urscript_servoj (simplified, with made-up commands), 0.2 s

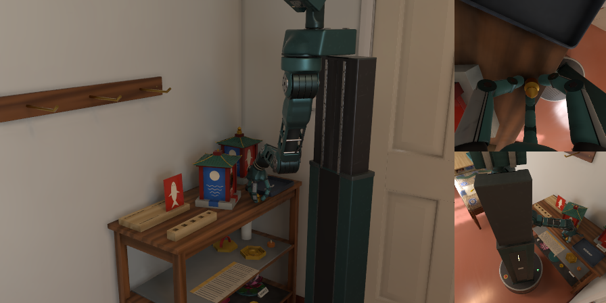R joints 110 18 72 25 -58 138, -41 -446 14, 0 1 -100, -25 97 1, 29, tips 0 -21 151, 22 13 151, -18 11 151. Torso joints 738. Base. Camera 1048 1234 782, -47 -84 -26, -87 49 -1
servoj([1.9205, 0.3216, 1.2498, 0.4382, -1.0169, 2.4108])
rq_move(206)
set_thumb([0.000, -0.021, 0.151])
set_index([0.022, 0.013, 0.151])
set_middle([-0.018, 0.011, 0.151])
set_torso([0.738])
set_base([0.000, 0.000, 0.0000])

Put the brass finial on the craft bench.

servoj([1.9151, 0.2934, 1.3539, 0.4200, -1.0687, 2.4221])
rq_move(167)
set_thumb([0.000, -0.035, 0.152])
set_index([0.036, 0.021, 0.152])
set_middle([-0.030, 0.018, 0.152])
set_base([0.000, 0.000, 0.0003])
